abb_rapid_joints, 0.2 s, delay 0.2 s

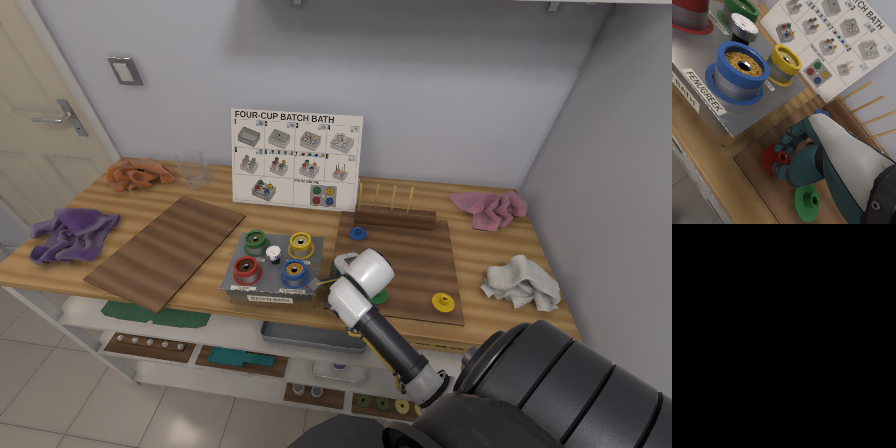R joints -9 17 114 -1 -71 30, 395 -337 33, 0 0 -100, 92 -38 0, 13, tips 15 31 125, 24 58 126, 6 60 125, -10 40 66, -21 39 59. Torso joints 450. Base. Head -37 45. Camera 55 -53 695, 57 -43 -70, -60 -80 0
MoveAbsJ [-9.0,16.7,113.9,-1.4,-71.3,30.2], vmax, fine, tool0;
g_MoveTo 13.0;
Set_thumb [15.1,31.2,124.6];
Set_index [24.2,57.9,125.7];
Set_middle [5.9,60.5,125.4];
Set_ring [-10.4,40.0,65.9];
Set_little [-21.0,38.8,59.3];
Set_torso [449.5];
Set_base [0.0,0.0,0.0];
Set_head [-37.1,44.6];

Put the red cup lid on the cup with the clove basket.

g_MoveTo 0.0;
Set_thumb [16.1,43.3,120.8];
Set_index [23.1,53.4,123.4];
Set_middle [5.9,57.4,123.4];
Set_ring [-9.9,40.0,63.4];
Set_little [-20.6,38.9,56.2];
Set_base [0.2,-0.2,0.0];
